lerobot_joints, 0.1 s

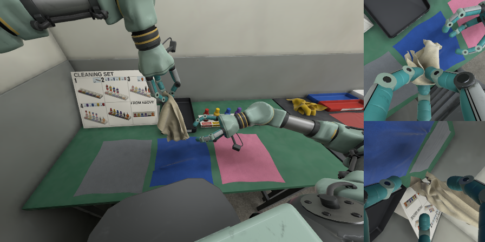R joints 39 78 -46 126 -63 47 111, 393 -192 126, 21 89 -41, 10 40 91, 71, tips 0 -44 147, 38 22 146, -37 22 147. L joints 121 7 -90 84 -90 101 -61, 445 -83 295, 3 -21 -98, -31 -93 19, 1, tips 0 9 146, 7 -5 145, -8 -5 144. Torso joints 265. Base. Head -17 43. Camera 104 -27 506, 70 -22 -68, -30 -96 0
{"right_j1.pos": 39.0, "right_j2.pos": 78.1, "right_j3.pos": -45.7, "right_j4.pos": 125.6, "right_j5.pos": -63.3, "right_j6.pos": 46.8, "right_j7.pos": 110.5, "right_grip.pos": 50, "right_thumb_x.pos": 0.0, "right_thumb_y.pos": -44.0, "right_thumb_z.pos": 146.7, "right_index_x.pos": 37.5, "right_index_y.pos": 21.8, "right_index_z.pos": 146.4, "right_middle_x.pos": -37.5, "right_middle_y.pos": 21.8, "right_middle_z.pos": 146.9, "left_j1.pos": 121.4, "left_j2.pos": 7.4, "left_j3.pos": -90.5, "left_j4.pos": 84.0, "left_j5.pos": -89.9, "left_j6.pos": 101.0, "left_j7.pos": -60.8, "left_grip.pos": 1, "left_thumb_x.pos": 0.0, "left_thumb_y.pos": 8.7, "left_thumb_z.pos": 145.5, "left_index_x.pos": 6.5, "left_index_y.pos": -4.7, "left_index_z.pos": 145.1, "left_middle_x.pos": -7.6, "left_middle_y.pos": -4.9, "left_middle_z.pos": 144.5, "t1.pos": 265.3, "forward.pos": 0.0, "left.pos": 0.0, "turn_left.pos": 0.0, "pan.pos": -17.2, "tilt.pos": 43.0}

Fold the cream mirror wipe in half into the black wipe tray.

{"right_j1.pos": 40.3, "right_j2.pos": 76.2, "right_j3.pos": -46.6, "right_j4.pos": 125.6, "right_j5.pos": -66.1, "right_j6.pos": 46.5, "right_j7.pos": 113.5, "right_grip.pos": 50, "right_thumb_x.pos": 0.0, "right_thumb_y.pos": -44.2, "right_thumb_z.pos": 146.7, "right_index_x.pos": 37.2, "right_index_y.pos": 21.7, "right_index_z.pos": 146.4, "right_middle_x.pos": -37.3, "right_middle_y.pos": 21.5, "right_middle_z.pos": 146.9, "left_j1.pos": 121.4, "left_j2.pos": 7.4, "left_j3.pos": -90.5, "left_j4.pos": 84.1, "left_j5.pos": -89.9, "left_j6.pos": 101.0, "left_j7.pos": -60.8, "left_grip.pos": 0, "left_thumb_x.pos": 0.0, "left_thumb_y.pos": -1.2, "left_thumb_z.pos": 140.4, "left_index_x.pos": -5.9, "left_index_y.pos": 3.1, "left_index_z.pos": 136.7, "left_middle_x.pos": 3.3, "left_middle_y.pos": 1.4, "left_middle_z.pos": 138.1, "t1.pos": 265.4, "forward.pos": 0.0, "left.pos": -0.1, "turn_left.pos": 0.0, "pan.pos": -17.3, "tilt.pos": 43.0}
